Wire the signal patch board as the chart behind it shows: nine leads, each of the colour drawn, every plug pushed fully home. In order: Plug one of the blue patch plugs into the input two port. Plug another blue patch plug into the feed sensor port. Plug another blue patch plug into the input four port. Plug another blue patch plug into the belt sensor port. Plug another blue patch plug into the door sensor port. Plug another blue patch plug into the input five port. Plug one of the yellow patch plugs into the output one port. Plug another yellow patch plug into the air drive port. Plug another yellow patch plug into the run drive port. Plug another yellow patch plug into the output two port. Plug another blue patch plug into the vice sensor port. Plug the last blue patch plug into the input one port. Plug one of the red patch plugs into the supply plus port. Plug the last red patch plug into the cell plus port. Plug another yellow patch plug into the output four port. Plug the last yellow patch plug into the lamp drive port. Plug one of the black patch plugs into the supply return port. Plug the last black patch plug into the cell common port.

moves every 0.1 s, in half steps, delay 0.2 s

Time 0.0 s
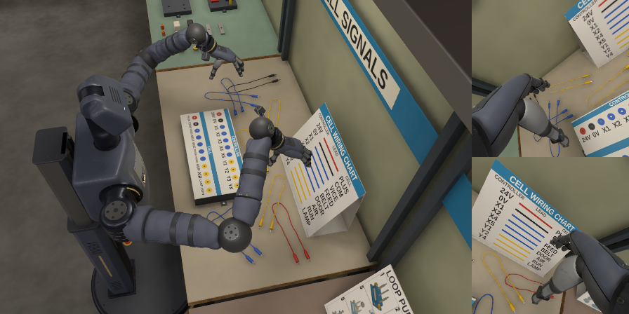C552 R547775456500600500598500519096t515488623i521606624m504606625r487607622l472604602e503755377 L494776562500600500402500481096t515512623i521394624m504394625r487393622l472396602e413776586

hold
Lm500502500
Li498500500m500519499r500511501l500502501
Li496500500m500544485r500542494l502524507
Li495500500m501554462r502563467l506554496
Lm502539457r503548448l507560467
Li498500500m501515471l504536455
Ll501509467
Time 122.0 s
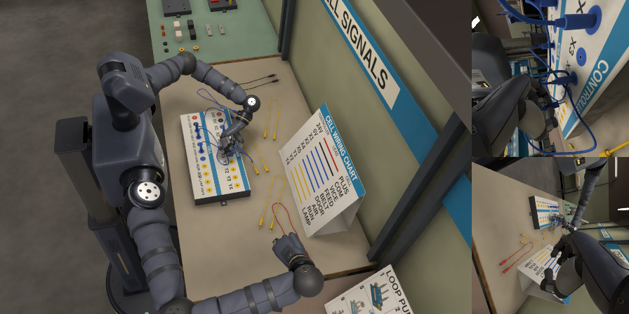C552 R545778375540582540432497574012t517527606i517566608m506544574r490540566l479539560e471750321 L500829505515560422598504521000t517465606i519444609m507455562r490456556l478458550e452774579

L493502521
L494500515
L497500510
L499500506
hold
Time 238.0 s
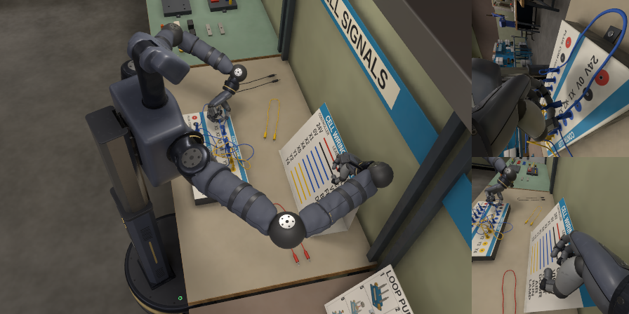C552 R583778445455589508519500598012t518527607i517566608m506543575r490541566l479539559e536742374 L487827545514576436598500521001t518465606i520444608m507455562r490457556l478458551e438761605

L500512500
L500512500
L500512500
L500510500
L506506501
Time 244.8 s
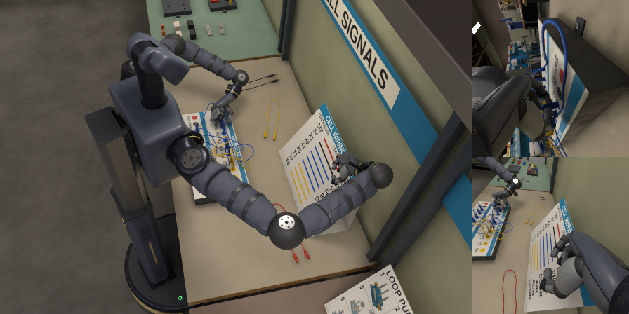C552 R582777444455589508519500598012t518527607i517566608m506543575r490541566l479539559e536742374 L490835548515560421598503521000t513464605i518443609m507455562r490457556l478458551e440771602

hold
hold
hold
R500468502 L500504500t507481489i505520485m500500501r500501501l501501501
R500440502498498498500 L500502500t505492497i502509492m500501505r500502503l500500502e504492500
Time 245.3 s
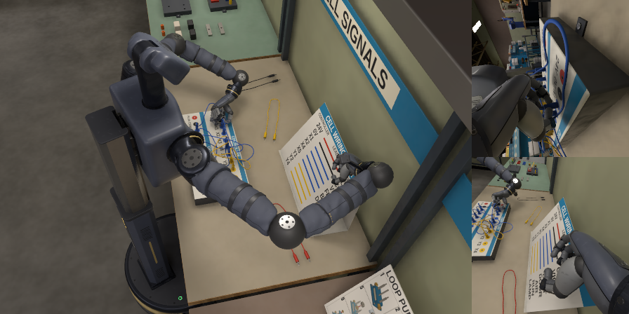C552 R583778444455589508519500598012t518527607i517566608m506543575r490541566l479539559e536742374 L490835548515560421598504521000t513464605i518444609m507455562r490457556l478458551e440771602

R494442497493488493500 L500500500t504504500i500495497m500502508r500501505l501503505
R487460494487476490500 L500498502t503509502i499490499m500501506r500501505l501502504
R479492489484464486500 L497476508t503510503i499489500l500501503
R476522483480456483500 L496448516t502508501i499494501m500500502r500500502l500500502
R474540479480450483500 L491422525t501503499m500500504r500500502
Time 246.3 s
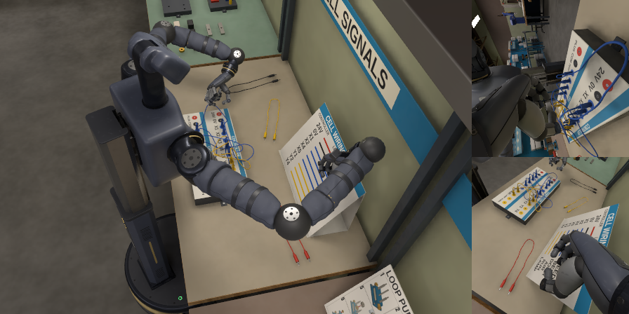C552 R575779435485592464457527586012t518527607i517566608m506543575r490541566l479539559e540739379 L486807560522561424595503531013t517473607i517433608m507457574r490459565l479460559e425757608

R480544469488446499500 L452424583500450500500r500501501
R480544469488446501500 L450436582500446502500
R481544472488444501500 L450446580498444502500
R483544472490444503500 L452456577498444500500
R483542474489446507500 L455462571500446498500
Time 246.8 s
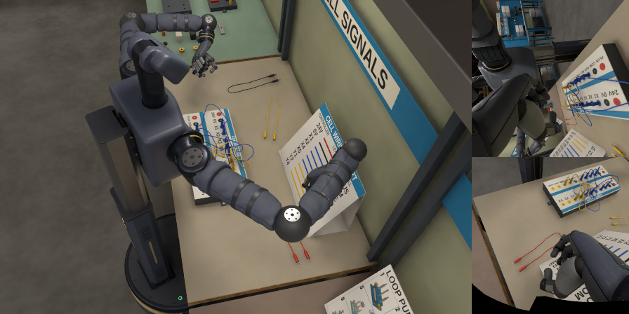C552 R570791426510587451421537550012t518527607i517566608m506543575r490541566l479539559e540741378 L474787582554561442571504571013t517473607i517433608m507457574r490460566l478460559e393749605

R483540474489446509500e500502500 L457466567500446500500
R483542476491446509500 L463472556500448500500
R485542476491446511500 L470478545500454500500
R485544476490446515500 L480486528500462500500e453504470
R485546478492446515500e504512502 L490492515500472500500e465506476
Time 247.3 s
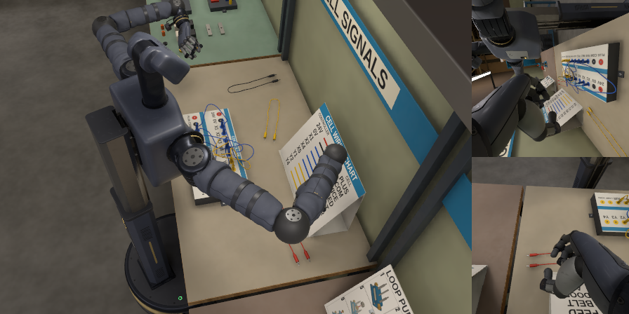C552 R566803419528584453405532500012t518527607i517566608m506543575r490541566l479539559e540743378 L464779600576561475529504596013t517473606i517433608m507457574r490460566l478460559e371748595

R486548480492446517500e502506502 L497496506500484500500e482502486
R484552482492448519500
R484560484492448519500
R484566484492450519500
R484576486491454521500
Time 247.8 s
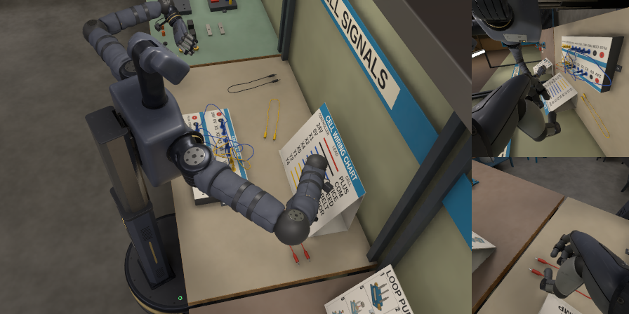C552 R562817414536586463414515451012t518527607i517566608m506543575r490541566l479539559e541747379 L463777603578561486515504599013t517473606i517433608m507457574r490460566l478460559e367748592

R485584488494460519500 L500500500
R491576493497472512500
R494562497497486506500
R498536500e512506518
hold
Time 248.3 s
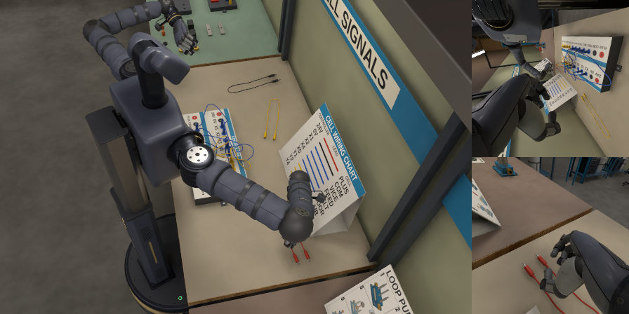C552 R559838412534589469433500426012t518527607i517566608m506543575r490541566l479539559e545753385 L463777603578561485516504599013t517473606i517433608m507457574r490460566l478460559e367748592

R500498500502500500500
hold
hold
R500510484 L500500500
R498520469500502500500
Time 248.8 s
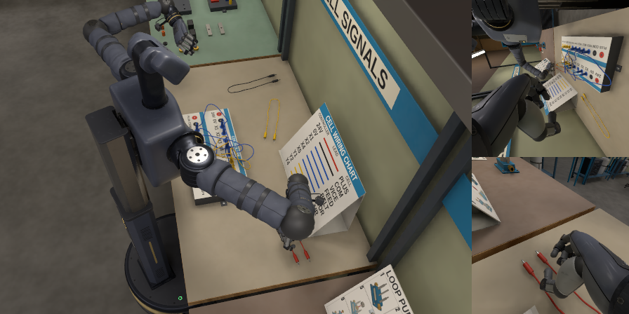C552 R559839412534589470433500426012t518527607i517566608m506543575r490541566l479539559e545752386 L463777603578561485516504599013t517473606i517433608m507457574r490460566l478460559e367748592

R496530465500504500500
R496536469500504500500
R499538478500504500500
R499534488e500520504
R499528496e500522504
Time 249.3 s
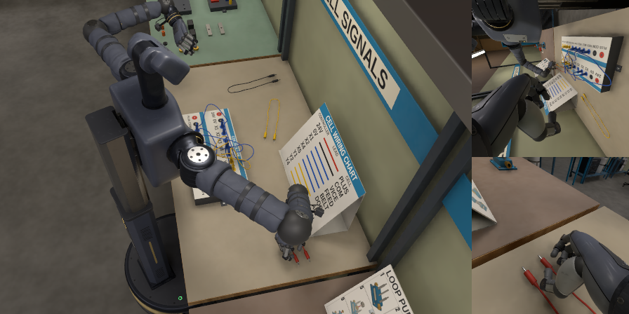C552 R558847404533589469431500428012t518527607i517566608m506543575r490541566l479539559e544755383 L463777603578561485516504599013t517473606i517433608m507457574r490460566l478460559e367748592

R500522500500500500500
R500512502
hold
hold
Rt499504500i500496500
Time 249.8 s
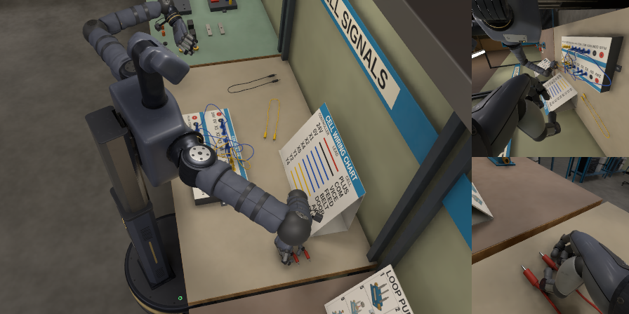C552 R558852403533589468431500428012t518528606i517566607m506543575r490541566l479539559e544758384 L462778603578560485516504599013t517473606i517433608m507457574r490460566l478460559e367748592

Rt499505500
Ri500496500
R500504498i500496501
Ri500496501
Rt499502501i500496501
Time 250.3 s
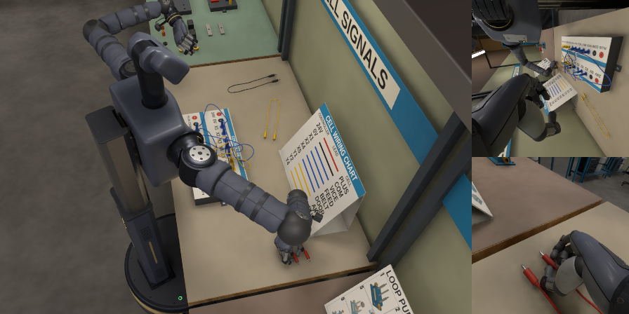C552 R558852404533589468431500428005t519532606i518562607m506543575r490541566l479539559e544758384 L462778603578560485516504599013t517473606i517433608m507457574r490460566l478460559e367748592

Rt499503500i500495500
Rt500501499i501498499m500500499
Rt501508495i502492495m500500497r500500497l500500498
Rt501515492i503487492
Rt501516491i502486491m500500497r500500497l501500497
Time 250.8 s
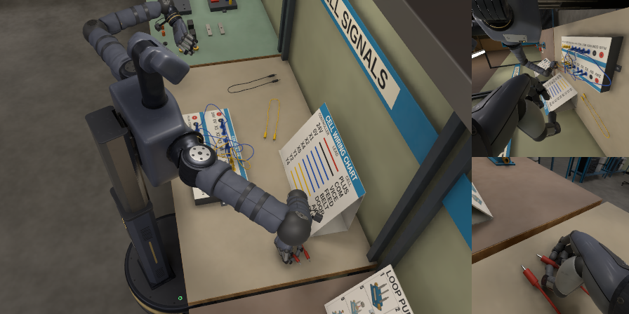C552 R558852403533589468431500428001t518534605i519557606m507543573r490541566l478540559e544758384 L462778603578561485516504599013t517473606i517433608m507457574r490460566l478460559e367748592

Rt502516492i503485491m500500497r500500497
Rt502516492i503484491m500500497l501501498
Rt502516492m500500497r499500497l500500498
Rm500500497l500500498
R500498500m500500497r500500497l500500498
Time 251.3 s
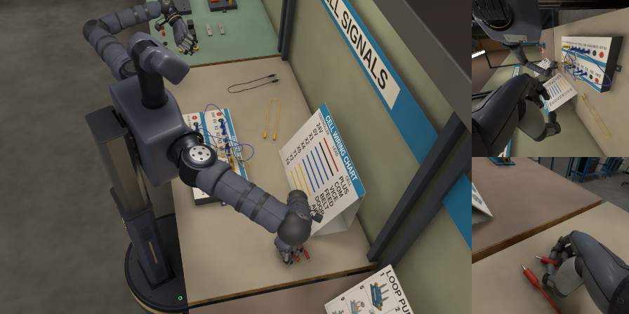C552 R558852403533589468431500428000t518536605i519557607m507543568r490541561l479540555e544758384 L462778603578560485516504599013t517473606i517433608m507457574r490460566l478460559e367748592

R500474504
R499442508t502513493i502487492m500500497r500501497l500501498
R491418523t502509496i502491495l500501498
R485406540t502506497i501493496m500501498l500501498
R480406564504504502500t502508496i500492495r500501499l500501499
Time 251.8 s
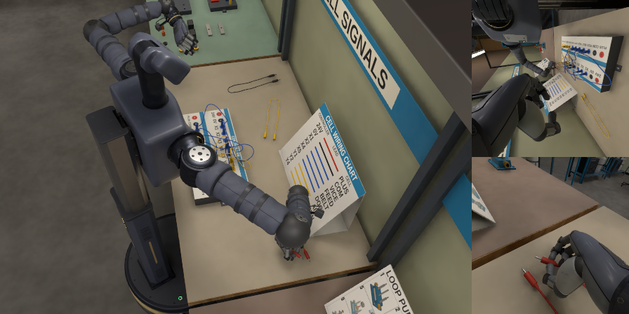C552 R557841406533589469431500428000t518536605i520557607m507543564r490541557l478541552e542755380 L463777603578561485516504599013t517473606i517433608m507457574r490460566l478460559e367748592

R476416584509506505500t502510495i500490494m500502499e521476527
R474430598511506507500t502511494i501489493r500502499e533478546
R473442607513508510500t502513493i502488492e539484561
R470454615517508510500t503514492i503487491e541474574 Le500502500
R469462617517508510500t502514493i503487492e539470579
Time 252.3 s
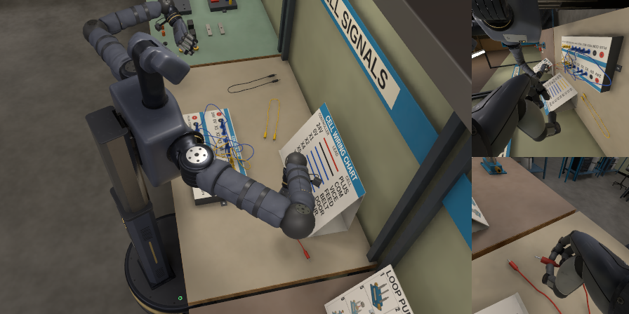C552 R551820429527593475427503432000t518536605i519557607m507545562r490543556l478542551e547749389 L463777603578561485516504599013t517473606i517433608m507457574r490460566l478460559e367748592

R471470619517508510500t502515492i503485491e534480583
R471476619517508510500e530488584 Le500500502
R471478621517510510500e524492584
R469482621519510510500e520496585 Le500496502
R469486621519508510500e514500584
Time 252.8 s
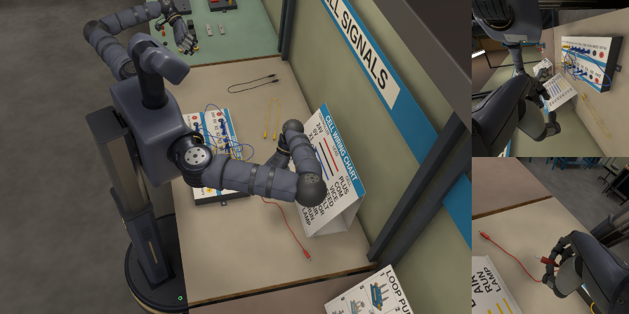C552 R542812462517598488422506438000t518536605i519556607m507545562r490543555l478542551e556744411 L463777603578561486516503599013t517473606i517433608m507457574r490460566l478460559e367750592

R467488623519508510500
R465492621519510510500
R465492621519510510500
R465494621521508511500
R463496622521508511500
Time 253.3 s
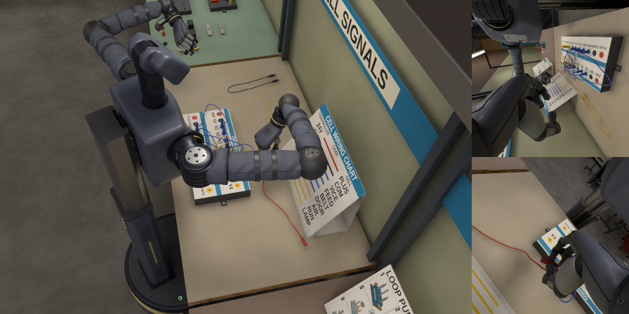C552 R533809495508600503416508446000t518536605i519556607m507546562r490543555l478542551e558745434 L463778603578561485516504599013t517473606i517433608m507457574r490460566l478460559e367749592

R459498620521510513500
R457502620521510513500
R455502617523510511500
R452504615525510511500
R448506614525512513500
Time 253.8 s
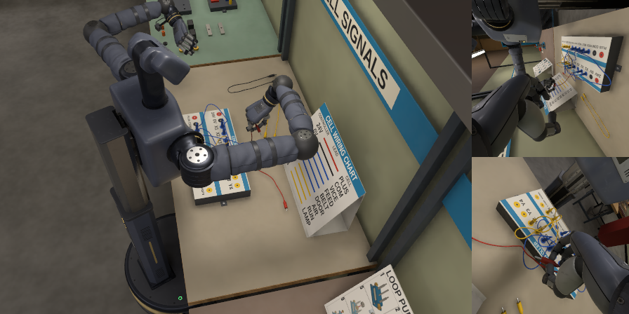C552 R522809528499598521411508455000t518536605i519556607m507546562r490543555l478542551e555751456 L463778603578561485516504599013t517473606i517433608m507457574r490460566l478460559e367749592

R442510612525512513500
R434514607527512513500
R429520602529514514500
R422528591530514516500
R416538578530514516500
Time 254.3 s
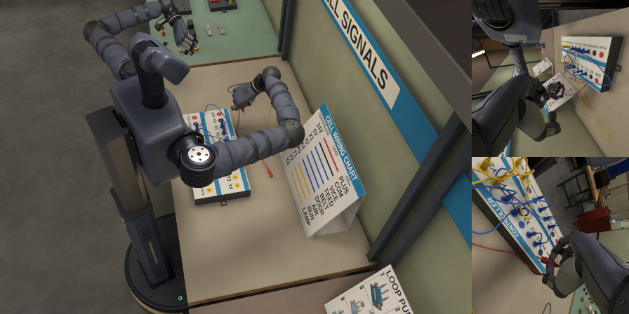C552 R506812558491590543406506467000t518536605i519556607m507546562r490543555l478542551e546760472 L463778603578561485516504599013t517473606i517433608m507457574r490460566l478460559e367749592

R416552556530514516500
R425560533529514514500
R452558514519508508500
R475546503t504515492
R490532501t503513494i502487492
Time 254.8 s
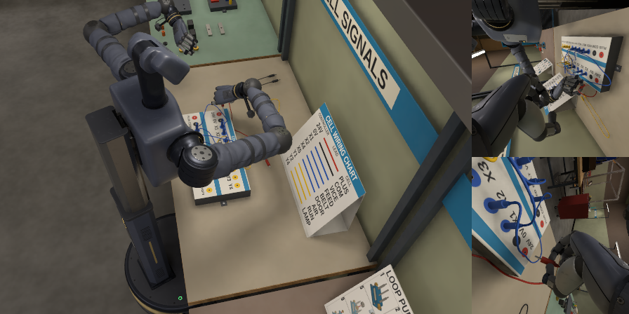C552 R487825572487576563402500479000t518536605i519556607m507546562r490543555l478542551e539776476 L462778603578561485516504599013t517473606i517433608m507457574r490460566l478460559e367749592

R494518501t502509497i501491495
R496508500t502506498i501493496
R498504498i501493496
Rt501507497
hold
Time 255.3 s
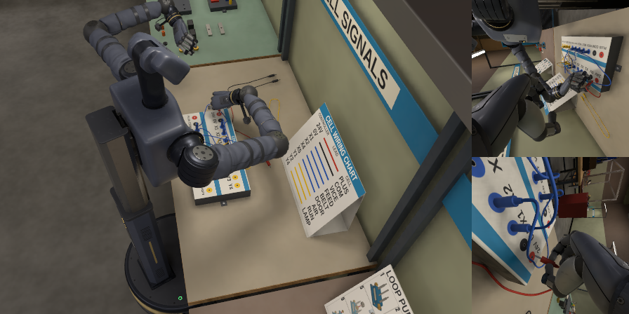C552 R485829573486576564402500479001t520535606i519556608m507546562r490543555l478542551e538779476 L463778603578561485516504599013t517473606i517433608m507457574r490460566l478460559e367749592

hold
R504504502
R507508505
R503506506
R500504504
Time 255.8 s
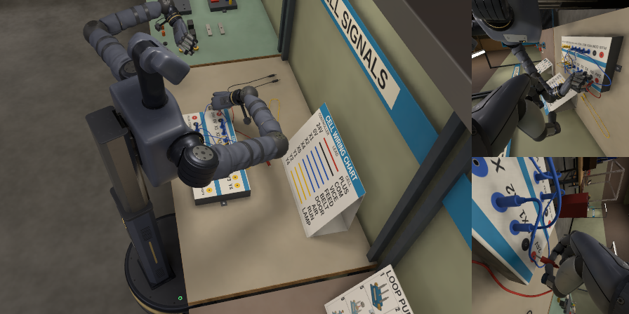C552 R486831573486576564402500479001t519535606i519556608m507546562r490543555l478542551e537780476 L463778603578561485516504599013t517473606i517433608m507457574r490460566l478460559e367749592

R498502504
R496502503
R495504505
R495506505
R493506505
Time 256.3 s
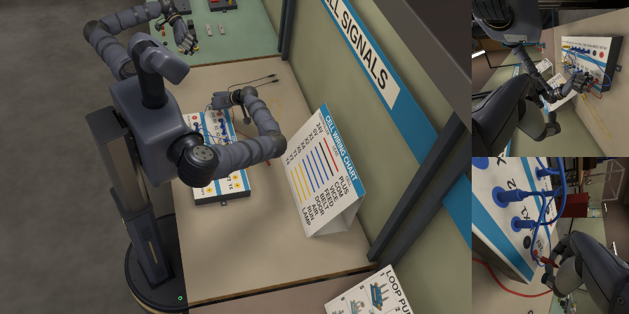C552 R485832574486576564402500479001t519535606i519556608m507546562r490543555l478542551e536780477 L463778603578561485516504599013t517473606i517433608m507457574r490460566l478460559e367749592

R493506505
R500504502
R504504497502502502500
R505502493512502503500
R503500490524500505500
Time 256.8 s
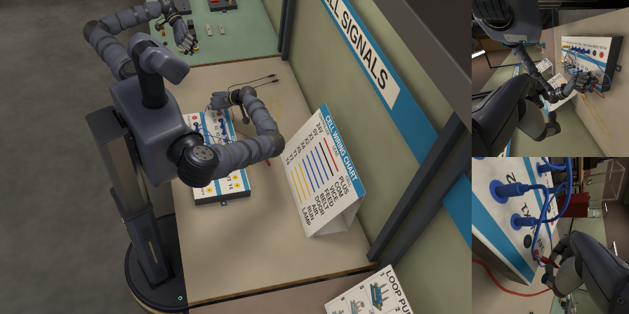C552 R485833575486575564402500479001t519535606i519556608m507546562r490543555l478542551e535781478 L462778603578561485516504599013t517473606i517433608m507457574r490460566l478460559e367749592

R501498488529500508500t501509496i502492495
R501498488527500507500t501510495i502490494
R499498488518500504500t501512494i502489493
R500500486t502511495
R500502486t502508496i502492495
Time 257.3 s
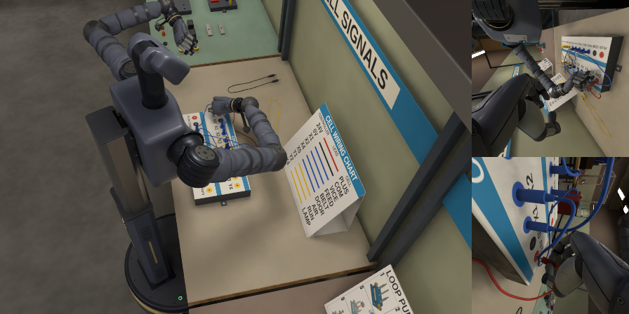C552 R485832573483559579402499480000t519536606i519556608m507546562r490543555l478542551e537790468 L463778603578561485516504599013t517473606i517433608m507457574r490460566l478460559e367749592

R499504488t502510495i502490494
R501504492t502512494i502488493
R502504496t502514493i503487492
R502506500t502515492i502485490
Rt503516491i502484489
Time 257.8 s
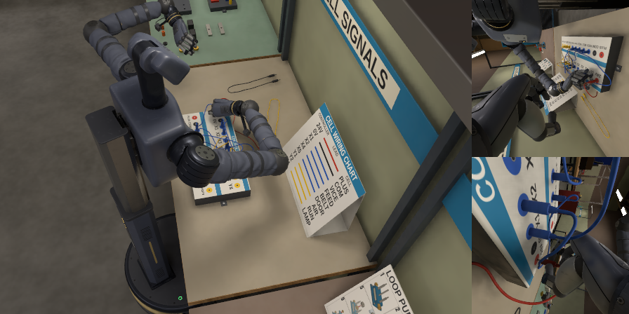C552 R485832571483559579402499479001t518536607i520557608m507546562r490543555l478542551e538790465 L462778603578561485516504599013t517473606i517433608m507457574r490460566l478460559e367749592

Ri503485490
hold
R498504500
hold
hold
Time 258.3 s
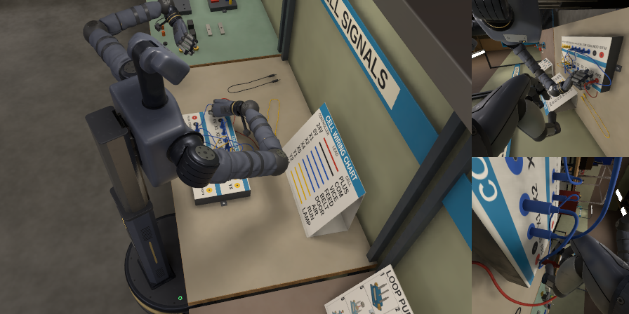C552 R485832571483559579402499480000t519536607i519557608m507546562r490543555l478542551e538790466 L462778603578561485516504599013t517473606i517433608m507457574r490460566l478460559e367749592

R500510500498500502500
R502514500498500504500t503520488i504481486
R502518498498500504500t503521487i504480485
R502518500495500505500t504522486i505479484
R502520500493500505500
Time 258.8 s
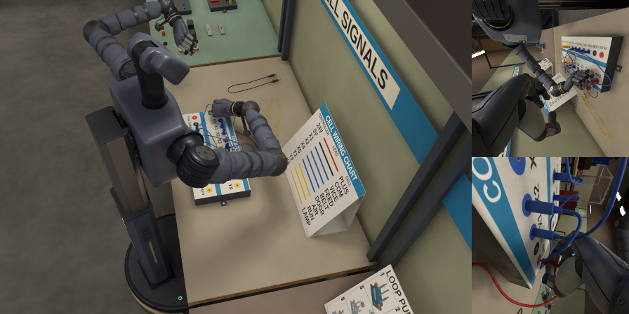C552 R485833571482559579402497480000t518536606i518557608m507546562r490543555l478542551e537791466 L462777603578561485516504599013t517473606i517433608m507457574r490460566l478460559e367749592

R504520500493500505500
R502520498495500505500
R502522496495500505500
R504522497494500503500t504521486i505479485
R504520499
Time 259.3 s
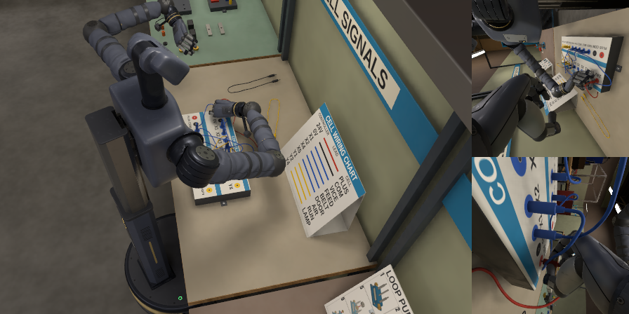C552 R485835571479561577402491480000t516536606i518557608m507546562r490543555l478542551e536793466 L462777603578561485516504599013t517473606i517433608m507457574r490460566l478460559e367749592

R504514497500500498500
R503514494503500494500
R504516497505500491500
R504516499505500491500
R502516500
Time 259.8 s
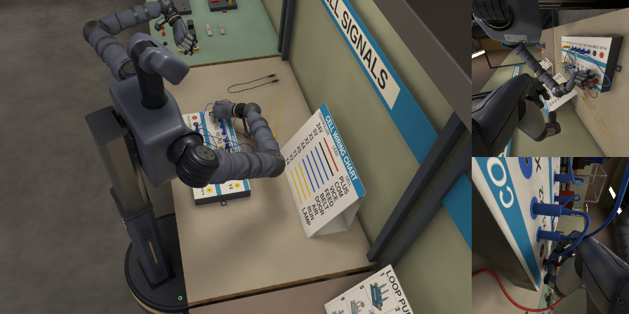C552 R485836571480560578402494480000t515537606i518557609m507546562r490543555l478542551e536793466 L462777603578560485516504599013t517473606i517433608m507457574r490460566l478460559e367749592

R502516500498500500500
R500514500
R500510500
hold
R500510500498500500500
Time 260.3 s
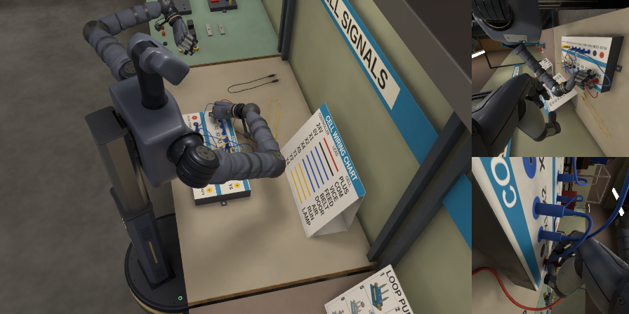C552 R485836571481560578402496480000t515537606i518557609m507546562r490543555l478542551e536793465 L463777603578561485516504599013t517473606i517433608m507457574r490460566l478460559e367749592

hold
hold
R500506500t505519488i505481486m500499501r499500501l500500501 L500470502
R500502500500500500500t503508496i502491493m500499505r499500503 L504440500
Rt502496500i500504498m500500507r500498507l501498504 L527426497496496498500
R500498498t502491502i499509499m500499510r500497508l501497507 L553424492492490497500
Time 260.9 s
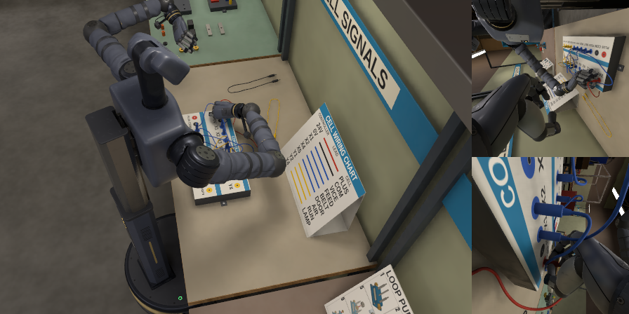C552 R485836571481560578402495480000t516536606i518557608m507544564r490543557l478542552e536793465 L463771603578560485516504599013t517473606i517433608m507457574r490460566l478460559e367749592

R503478492t502489503i499510500r500498506 L583436484486484498500
R508450483t500493501r500499503 L606452477480480498500
R516426466t500498499i500502500r500500502l500500502 L619468470476476497500
R526414449498500500500t500501499 L621478465474474499500
R536410434496504501500 L622490459470472500500
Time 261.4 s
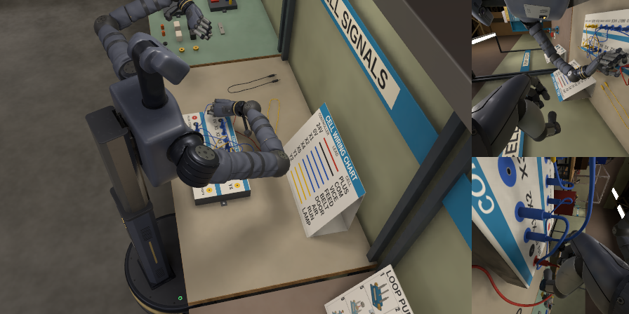C552 R487826567481560578402496480014t517526607i517567607m507543574r490540565l478539559e542787462 L486756598581557489500518598013t517473606i517433608m507457574r490460566l478460559e380747600

R542416423494508501500 L620502454465470504500
R547426413490510501500 L615514450461468505500e560498519
R554434408488512503500 L610522445459468507500e561494516
R556444402487514504500 L600532442456466511500e563502516
R559452400488514503500 L590540441456466515500e563504512
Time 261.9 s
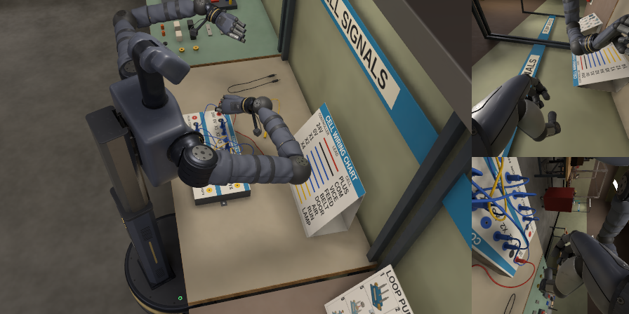C552 R499804545487565575401494488013t518527607i518567607m507543574r490540566l478539560e555771440 L518756586580559492473548583013t517473606i517433608m507457574r490460566l478460559e397746606

R561458399486514502500e504466388 L578548439458468517500
R563462399486514502500 L568554440459468519500
R563466397486516502500 L558560437459468521500
R565468397485516504500 L550564436459470523500
R565474397483516504500 L538572434461470525500
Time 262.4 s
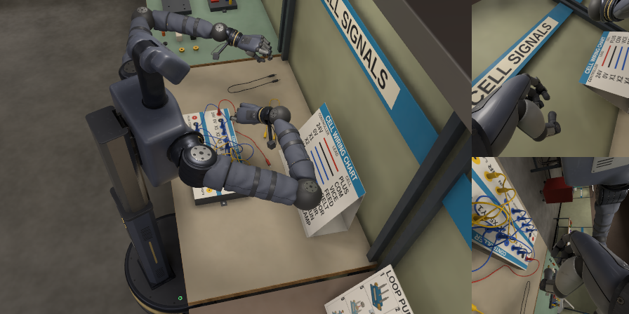C552 R516793517496574568400491504013t518527607i518567607m507543574r490540566l478539560e555761409 L539769569572569489443567547013t517473606i517433608m507457574r490460566l478460559e415743609

R565476397484516502500 L528578433462470528500
R567476397484516502500 L519582430464470530500
R567478395484518502500 L511586427466472534500
R567478395484518502500 L501588424466472534500
R567480395483518504500 L492590420467474536500
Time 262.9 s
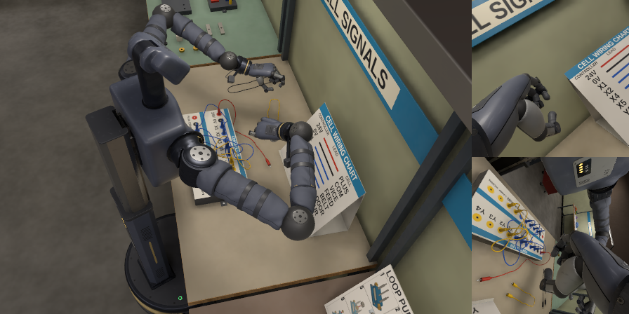C552 R534786488504582556403490521013t518527607i518567607m507543574r490540566l478539560e543753382 L546791550555581479418557504013t517473606i517433608m507457574r490460566l478460559e437741606

R567480395483518504500 L484592419471476537500e580526470
R569480396482518502500 L478592421473478537500e574532469
R569482396482520502500 L471592422476480535500e567542466
R567482397481520504500 L469592426480482534500e561550463
R562484405481520504500 L468588436484484530500e549556466
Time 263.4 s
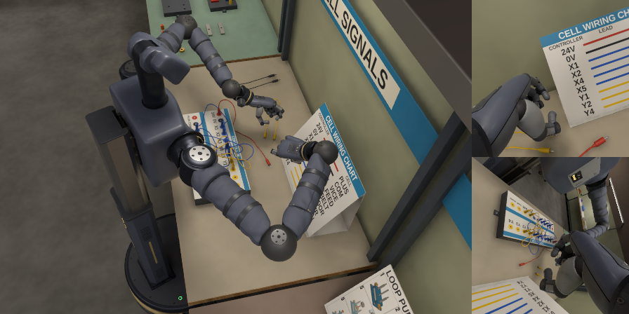C552 R552781459510590542408492539013t518527607i518567607m507543574r490540566l478539560e529748367 L540816527532588465407523472013t517473606i517433608m507457574r490460566l478460559e457750598

R557486416481520504500 L470582448487488525500e536552470
R544488435482520502500 L480572467492492517500e523548475
R531492458482518502500 L490560485495496509500e510542483
R517496478488512501500 L495534495e503522492
L498510500
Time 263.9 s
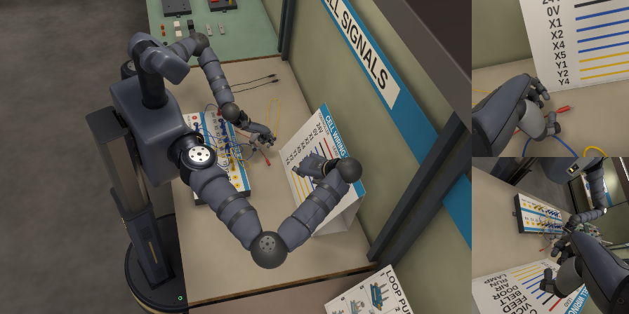C552 R565778438514596525417497556013t518527607i518567607m507543574r490540566l478539560e525747364 L533838515518589458408500462013t517473606i517433608m507457574r490460566l478460559e466764591

hold
hold
L509510491
L518522484500502500500
L520532482
L518538486502502500500
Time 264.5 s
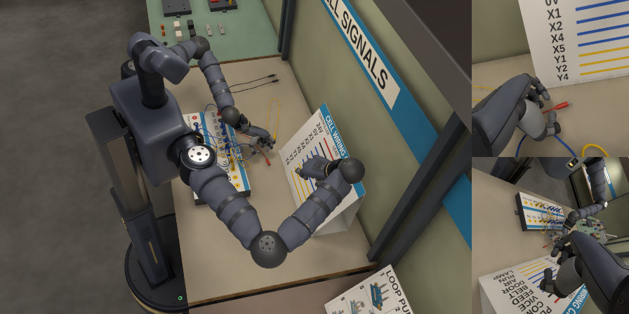C552 R565778437514596523418499557013t518527607i518567607m507543574r490540566l478539560e525747364 L534841513517589458408500462013t517473606i517433608m507457574r490460566l478460559e468767589

L511538491502502500500
L505532495500502500500e505518489
L500526498e503514492
L500520500
L500510500
